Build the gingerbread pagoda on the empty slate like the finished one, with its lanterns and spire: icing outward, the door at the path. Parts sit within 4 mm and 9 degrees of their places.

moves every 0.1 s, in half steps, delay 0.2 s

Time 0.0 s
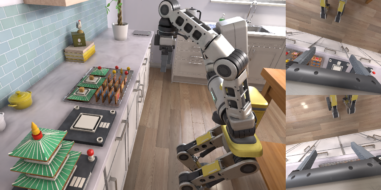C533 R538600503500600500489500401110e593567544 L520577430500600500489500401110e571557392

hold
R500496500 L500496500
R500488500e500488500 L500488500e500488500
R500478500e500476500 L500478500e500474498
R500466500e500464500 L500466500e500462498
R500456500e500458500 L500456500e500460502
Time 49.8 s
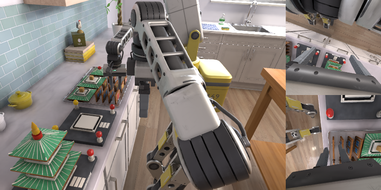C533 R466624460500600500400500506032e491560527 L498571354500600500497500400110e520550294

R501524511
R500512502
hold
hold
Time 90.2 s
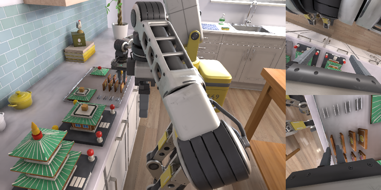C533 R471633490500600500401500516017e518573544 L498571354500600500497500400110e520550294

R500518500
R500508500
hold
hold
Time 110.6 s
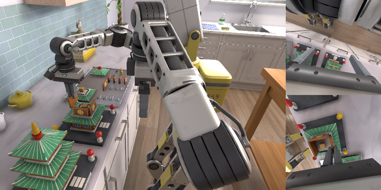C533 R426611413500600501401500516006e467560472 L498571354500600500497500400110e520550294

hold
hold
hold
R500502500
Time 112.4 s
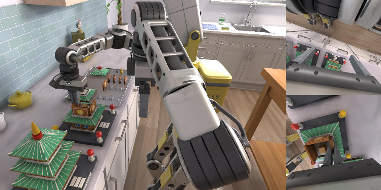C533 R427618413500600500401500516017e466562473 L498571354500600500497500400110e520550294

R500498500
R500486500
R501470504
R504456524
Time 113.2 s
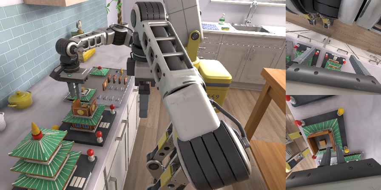C533 R429609420499600500401499516017e468558484 L498571354500600500497500400110e520550294

R525526624
R525530622
R526532620e552518597
R526532620e560516591
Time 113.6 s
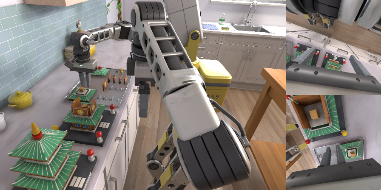C533 R434612447499600500401499516017e476561509 L498571354500600500497500400110e520550294

R526532620e566520584
R524532619e569524577
R524532617e570526567
R521534606e563526553
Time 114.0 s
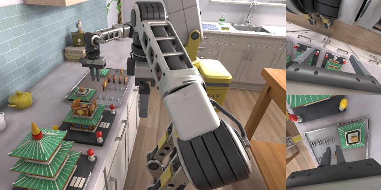C533 R439619473499600500401499516017e490565528 L498571354500600500497500400110e520550294

R520538587e556522541
R510536550
R503530519
R500518502
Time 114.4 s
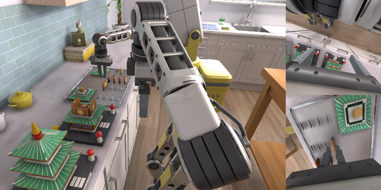C533 R444627494500600500401500516017e502570537 L498571354500600500497500400110e520550294

hold
hold
hold
R500506500
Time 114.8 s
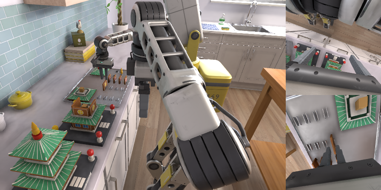C533 R444630495500600500401500516017e502571537 L498571354500600500497500400110e520550294

R500514500
R502526500
R500532500
R500528500
R500520500
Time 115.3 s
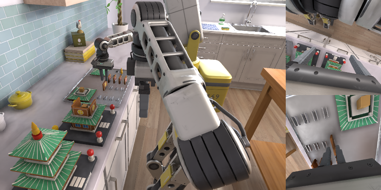C533 R444634495500600500401500516017e502572537 L498571354500600500497500400110e520550294

R500510500
hold
hold
R500500500500500500490
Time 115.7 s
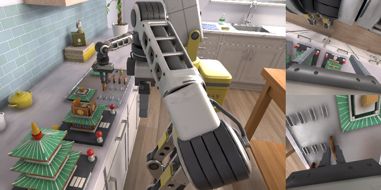C533 R444638495500600500401500516017e502573537 L498571354500600500497500400110e520550294

hold
hold
hold
R500498500
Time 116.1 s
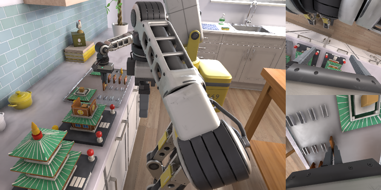C533 R444638495500600500401500516006e502573537 L498571354500600500497500400110e520550294

R500486500
R500468500
R500440500
R500418494500496500500
R497414464500480500500
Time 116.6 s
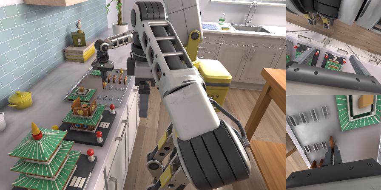C533 R444631495500600500401500516006e502571537 L498571354500600500497500400110e520550294

R494424433500462498500e462462470
R492444409500446498500
R492460399500434500500
R493466395500428500500
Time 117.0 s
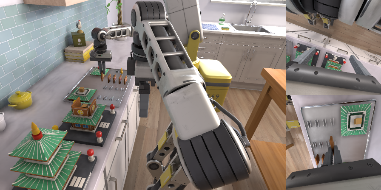C533 R443615482500600500400500491006e495564531 L498571354500600500497500400110e520550294

R491468397500426500500
R491468395498426500500
R491468395498428500500e448478425
R491470395500428500500e454476421
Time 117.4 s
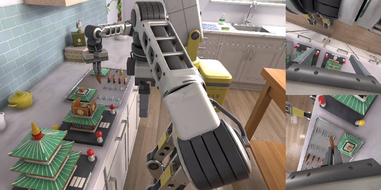C533 R441607459500600500420500440006e483560518 L498571354500600500497500400110e520550294

R491470397500428500500
R492472399500430500500
R493480403500436500500
R493502420500456500500
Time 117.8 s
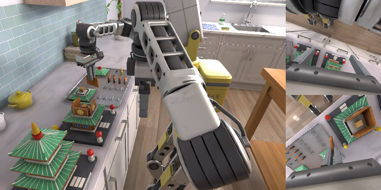C533 R439601437500600500462500407006e473556500 L498571354500600500497500400110e520550294

R494524441498476500500
R495546464
R497558481500498502500
R499552489
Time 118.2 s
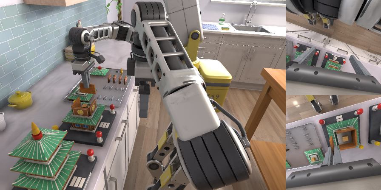C533 R438605423501600500484500401006e469559488 L498571354500600500497500400110e520550294

R500536494
R499518496
hold
hold
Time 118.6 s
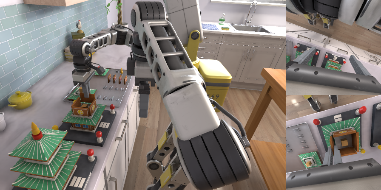C533 R438613421500600500484500401006e468562487 L498571354500600500497500400110e520550294

hold
R500502500
R499506498
R499508496
R499508496
R500508498
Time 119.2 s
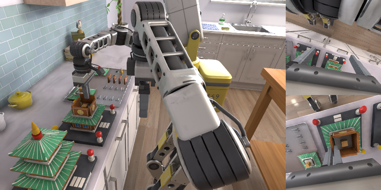C533 R438614421500600500484500401006e467563486 L498571354500600500497500400110e520550294

R500510500
R500510502
R500510502
R500508500
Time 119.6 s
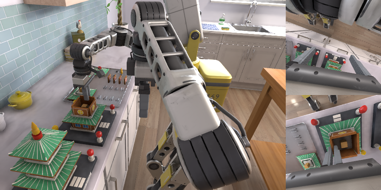C533 R438616421500600500484500401006e467564486 L498571354500600500497500400110e520550294

hold
hold
hold
R500500500500500500525
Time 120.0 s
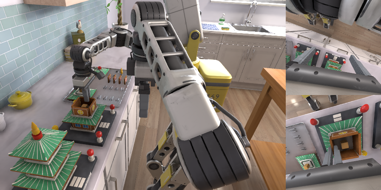C533 R438618421500600500484500401006e467565486 L498571354500600500497500400110e520550294

hold
hold
hold
R500492500
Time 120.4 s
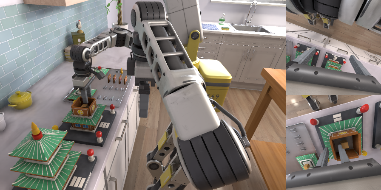C533 R438618421500600500484500401031e467565486 L498571354500600500497500400110e520550294

R500478500
R495464513
R485452537
R471462569e516480545
R457494599
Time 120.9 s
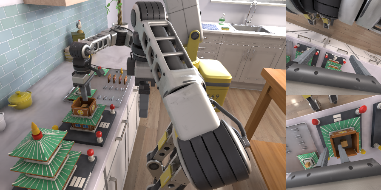C533 R437612423500600500484500401031e468561489 L498571354500600500497500400110e520550294

R451522614
R451538616
R450544611
R452550612
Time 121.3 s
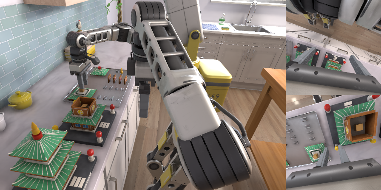C533 R428612444500600500484500401031e472564502 L498571354500600500497500400110e520550294

R456550604
R460550593500500500500
R471546565
R486540532
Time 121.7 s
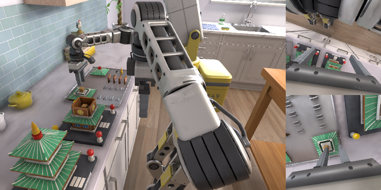C533 R418622467500600500484500401031e475570511 L498571354500600500497500400110e520550294

R496526507
R500512500
hold
hold
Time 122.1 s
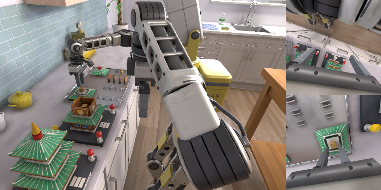C533 R415630474500600500484500401031e476573512 L498571354500600500497500400110e520550294

R500506500500500500503
R500516500
R500530500
R500538500
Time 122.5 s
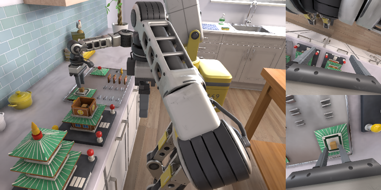C533 R415631473500600500484500401034e476574512 L498571354500600500497500400110e520550294

R500532498
R500522500
hold
hold
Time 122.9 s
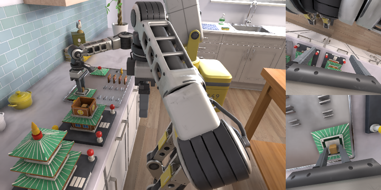C533 R415638473500600500484500401034e475577512 L498571354500600500497500400110e520550294

hold
hold
R500500500500500500486
hold
hold
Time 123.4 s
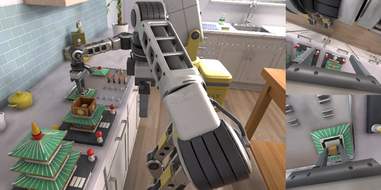C533 R415638473500600500484500401021e476577512 L498571354500600500497500400110e520550294

R500500500500500500497
R500498500
R500488500
R500472498
R502442492
R506418485e500454494
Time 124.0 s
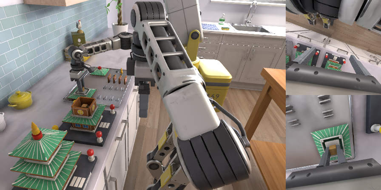C533 R415636473500600500484500401021e476576512 L498571354500600500497500400110e520550294

R511404464e496450484
R518400445e494452476
R524400430
R527408424
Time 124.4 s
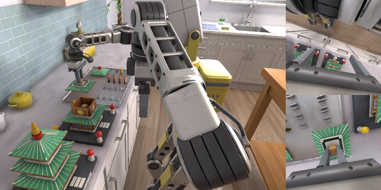C533 R417617466500600500484500401021e475566509 L498571354500600500497500400110e520550294

R531430409
R536452396
R538474388
R539486386
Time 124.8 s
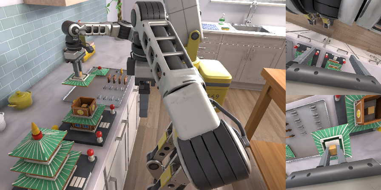C533 R424601447500600500484500401021e472558499 L498571354500600500497500400110e520550294

R539492384
R539496386
R535506400
R528516420e496496443
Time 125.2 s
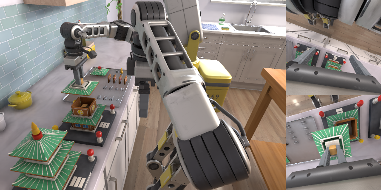C533 R432599422500600500484500401021e469556483 L498571354500600500497500400110e520550294

R515524456
R505524487
R500516502
hold
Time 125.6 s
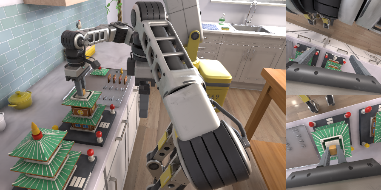C533 R436603411500600500484500401021e468557475 L498571354500600500497500400110e520550294

R500500500
hold
hold
R500502500
R500506500
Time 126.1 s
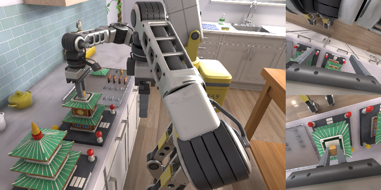C533 R436604411500600500484500401021e468557476 L498571354500600500497500400110e520550294

R500508500
R500506502
R500506502
R500506500
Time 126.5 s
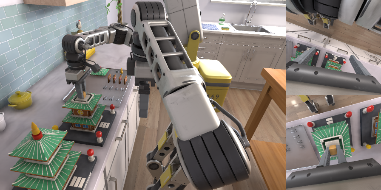C533 R436606411500600500484500401021e467558476 L498571354500600500497500400110e520550294

R500506498
R500506500
R500504500
hold
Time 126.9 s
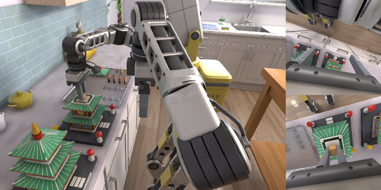C533 R436607411500600500484500401021e467559476 L498571354500600500497500400110e520550294

hold
R500500500500500500509
hold
hold
hold
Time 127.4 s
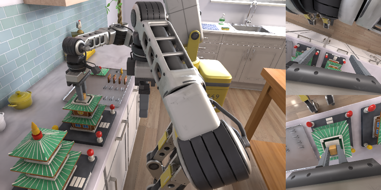C533 R436608411500600500484500401030e467559476 L498571354500600500497500400110e520550294

R500494500
R500480500
R505462512500502500500
R513448532500504500500
R523454564500516500500
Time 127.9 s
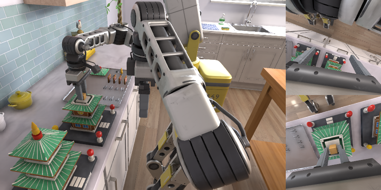C533 R436605411500600500484500401030e468557477 L498571354500600500497500400110e520550294

R536476596500536500500
R543500616500550500500
R546514623500556498500
R546524621500558498500e554508616
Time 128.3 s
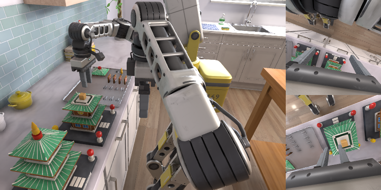C533 R442597427500600500466500406030e473554496 L498571354500600500497500400110e520550294

R545532618500558498500e563512610
R545538616500558498500
R543542616500558498500
R544544614502558499500
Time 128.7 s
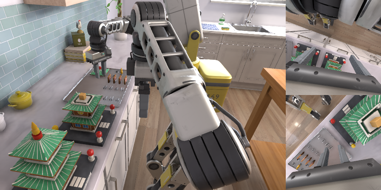C533 R452603453500600499430499429030e486557521 L498571354500600500497500400110e520550294

R544544614502558500500
R544542614500558500500
R543542616500558498500
R544544614500556498500
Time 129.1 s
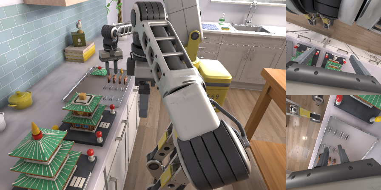C533 R461612478499600500406499465030e506566539 L498571354500600500497500400110e520550294

R542544612502554500500
R538544602502546500500
R533548584500530498500
R521548557500514498500
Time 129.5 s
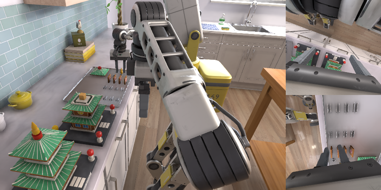C533 R471622503500600500400500506030e530576547 L498571354500600500497500400110e520550294

R508540527
R500528506
hold
R500502498
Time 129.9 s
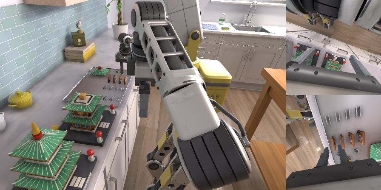C533 R474631513501600500401501516030e537578547 L498571354500600500497500400110e520550294

hold
hold
R498504500500500500485
R498512501
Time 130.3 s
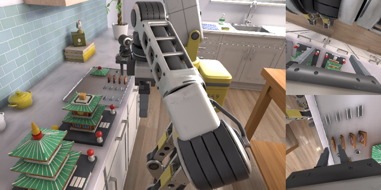C533 R474632512500600500401500516030e537578547 L498571354500600500497500400110e520550294

R500522502
R500528500
R502524500
R500514500
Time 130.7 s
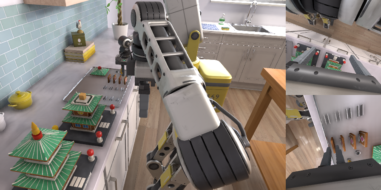C533 R474635513501600500401501516015e537579547 L498571354500600500497500400110e520550294

R500508498
hold
R500500500
hold
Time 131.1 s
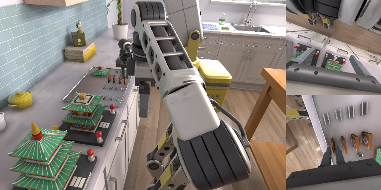C533 R474638512501600500401501516015e537579547 L498571354500600500497500400110e520550294

R500498500500500500492
hold
R500500500
hold
R500498500
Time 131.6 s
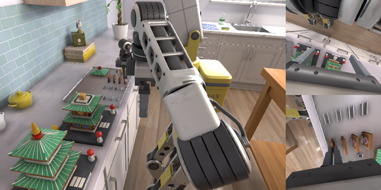C533 R474638513501600500401501516006e537579547 L498571354500600500497500400110e520550294

R500486500
R500468500
R500436500
R498412493
R489406462500500500500
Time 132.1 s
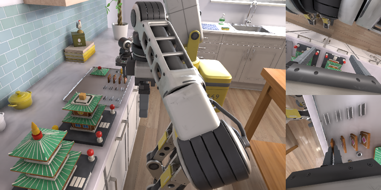C533 R474633513500600500401500516006e537578547 L498571354500600500497500400110e520550294

R479416427e430464491
R471434400e405450483
R468448387e394444470
R468456381e391444457
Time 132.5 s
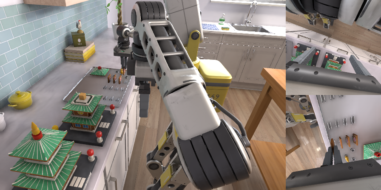C533 R471614502500600500401500516006e523571545 L498571354500600500497500400110e520550294

R468456379
R468456379
R468458381
R466458380e416448413
